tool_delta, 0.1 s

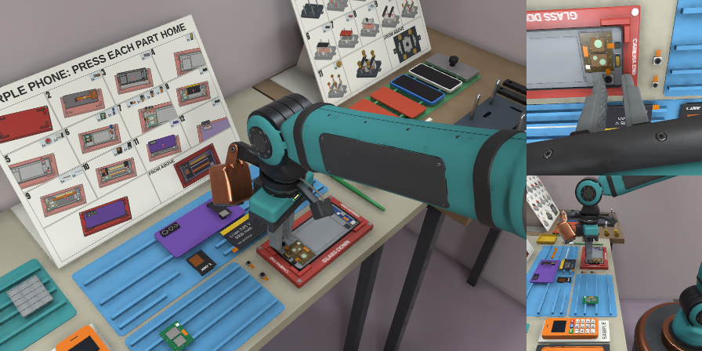R 31 666 571, 0 100 0, -59 0 -80, 18. Camera 702, 0 68 73, 100 0 0

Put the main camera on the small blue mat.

R499493503500500520500
